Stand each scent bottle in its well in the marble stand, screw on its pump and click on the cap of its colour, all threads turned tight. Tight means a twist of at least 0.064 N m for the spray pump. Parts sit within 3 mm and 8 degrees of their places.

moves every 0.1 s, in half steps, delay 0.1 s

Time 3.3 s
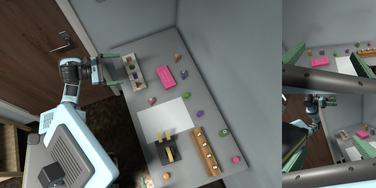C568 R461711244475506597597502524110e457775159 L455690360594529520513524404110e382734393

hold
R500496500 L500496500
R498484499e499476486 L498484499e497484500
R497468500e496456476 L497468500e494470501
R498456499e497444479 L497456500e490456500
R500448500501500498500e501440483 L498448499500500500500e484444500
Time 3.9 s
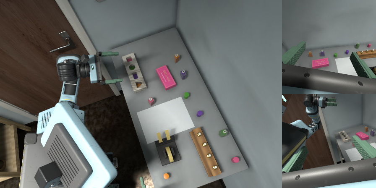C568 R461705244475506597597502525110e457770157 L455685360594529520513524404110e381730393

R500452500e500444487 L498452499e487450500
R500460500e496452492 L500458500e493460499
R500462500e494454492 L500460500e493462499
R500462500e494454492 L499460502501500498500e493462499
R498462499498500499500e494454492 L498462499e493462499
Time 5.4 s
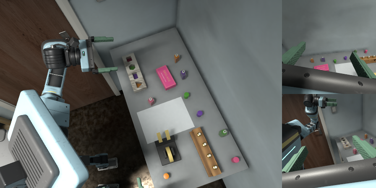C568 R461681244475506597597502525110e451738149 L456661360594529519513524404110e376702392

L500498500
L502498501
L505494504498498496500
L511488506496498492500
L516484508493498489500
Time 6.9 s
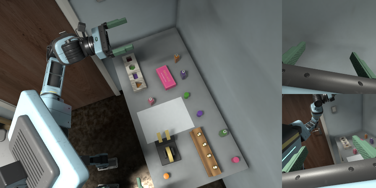C568 R461680244475506597597502525110e451738149 L473641370596486523523499403110e373699393

L537476502506512471500e497496500
L536482494509516474500
L535490482513520477500
L537508474518524484500
L538524464520528491500
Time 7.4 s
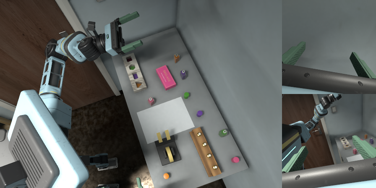C568 R461680244475506597597502525110e451737149 L482636370593463510511502401110e373697392

L537542458523530498500
L535562454523534506500
L534582453525534513500
L530602454526534522500
Re498500499 L526618456526534529500e508492499
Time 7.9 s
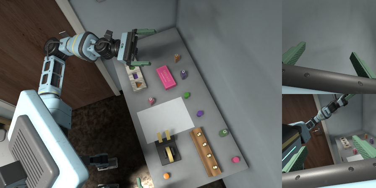C568 R461680244475506597597502525110e451737149 L494652357590468471479525406110e373694392

L518630463526532534500
L512664466530534545500
L500664482527528548500
L487650494525522549500e509494502
L479646503523518550500e509496502
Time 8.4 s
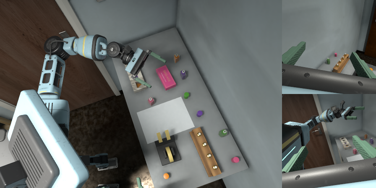C568 R461680244475506597597502525110e451737149 L497686349583506445446532422110e375692392

L471640513522514549500e510496500
L466628519522512546500e510496503
L460618524522508546500e510498500
L459606528520506542500e508498499
L460588529518504538500e510494500
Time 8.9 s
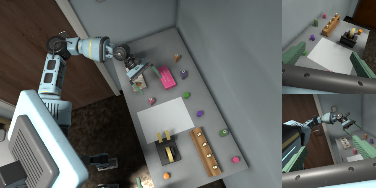C568 R461680244475506597597502525110e451737149 L489723353563551441426516435110e378692392

L461574528516502534500e507498501
L467558525514500527500
L472548521511500522500
L480532515507500516500
L488518508504500511500
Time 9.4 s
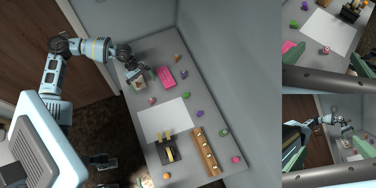C568 R461680244475506597597502525110e451737149 L479744360542575449422502438110e379692392

L495508503
hold
hold
L500502497501494498500
L501504496501486498500
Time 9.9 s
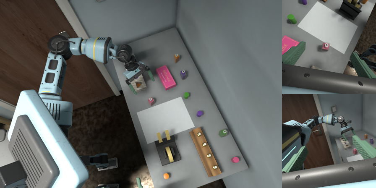C568 R461680244475506597597502525110e451737149 L478745361540577450422500437110e380691392

L502506491500476500500
L503510490500466500493
L503516487501456498500
L501518486501448498486
L501518486500446500500
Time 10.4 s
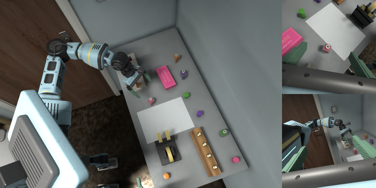C568 R461680244475506597597502525110e451737149 L478749358553577465445500417097e375697392

L503518487500448500500
L502520488501450498484
L500520490501452498500
L498520490500452500488e534466500
Re503502503 L498520490501450498500e547466497
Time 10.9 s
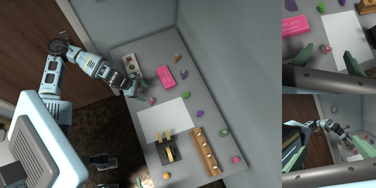C568 R461680244475506597597502525110e451737149 L478754355563577490484500401075e375697392

Re500502503 L496524489501448498500e560472493
Re497500503 L497526487500446497496e578468487
L496530486498444499500e595468479
L496528486498444499500e601472472
L495526488500450500500e592482470
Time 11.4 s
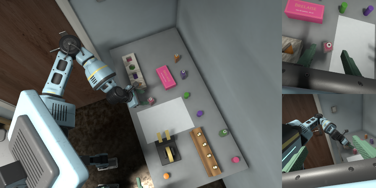C568 R461680244475506597597502525110e451738150 L477762351559577524538500407061e394688389

Re502502501 L495522491501460498500e573494472
L497514495501474498500
L498508496500484500500
hold
hold
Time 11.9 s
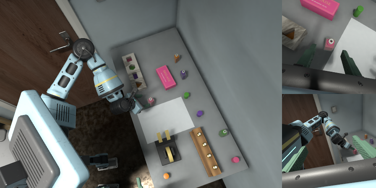C568 R461680244475506597597502525110e451738150 L476766348550577540562500421061e412686383

hold
hold
L507512504500498500497
L518526507500496500491
L525542513499496502500
L530552517497496500497e528512484
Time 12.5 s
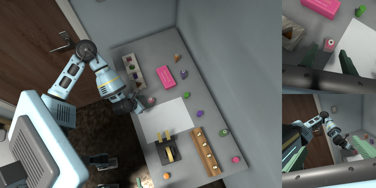C568 R461680244475506597597502525110e451738150 L479770350549577541563500423052e414687381

L528552520e532504480
L523546519e535496477
Re501500496 L514534514e523504485
L511516509500500500474
L505506504
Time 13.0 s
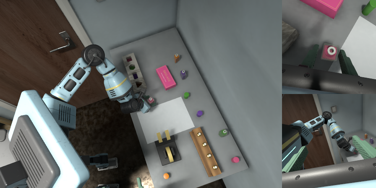C568 R461680244475506597597502524110e451738149 L485782354548577541565500424043e422689377

hold
hold
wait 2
L497494503
L495482509
L490464525500502500500
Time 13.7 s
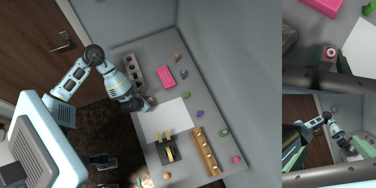C568 R461680244475506597597502525110e451737149 L485781355548578541565500424033e422688377

L480452543500506500500
L467450569500510500500
L457458587500512500500
L458472589500514500500
L461482585500512500500
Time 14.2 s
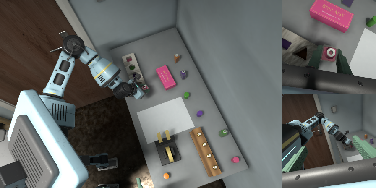C568 R461680244475506597597502525110e451737149 L477770372552578536558500419033e398686388

L464490582502512501500
L464496582502514501500e371612500
L461500585500514500500e389604484
R500500500 L454500597500514500500e404578475
L452498606503514500500e422550475
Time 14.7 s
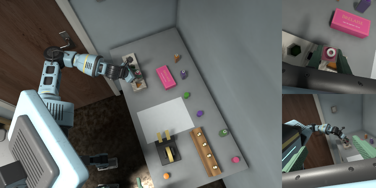C568 R461680244475506597597502525110e451737149 L466768396556578529547499412033e363710391

L449502609503516500500
L451506607502516501500
L457506594500514500500
L465508577500512500500
L477508553502510501500
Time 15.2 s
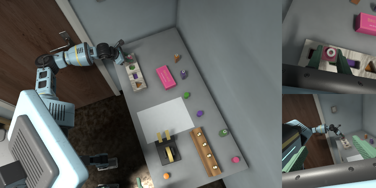C568 R461680244475506597597502525110e451737149 L454769422559577522536499407033e348718386

L485504531
L493502515
hold
hold
hold
hold
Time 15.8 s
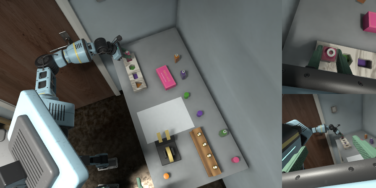C568 R461680244475506597597502525110e451737149 L450770430560577521532500405033e348719385

L500504500
L500510500498500499500
L502512501
L500510503
L500510500
L498510499
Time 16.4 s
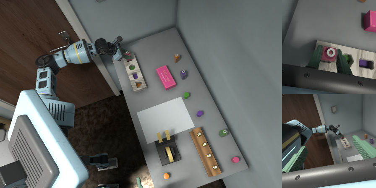C568 R461680244475506597597502525110e451737149 L450772430560577520532499405033e348719386

L500510500
L500512500
L500512500
L498512499
L500510500
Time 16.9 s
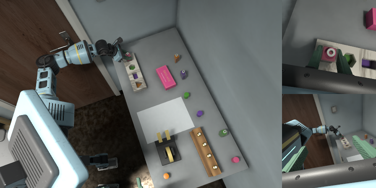C568 R461680244475506597597502525110e451737149 L450775430560577520533500405033e349719386

L501510498
L501510498
L500510500
L500510500
L501506498
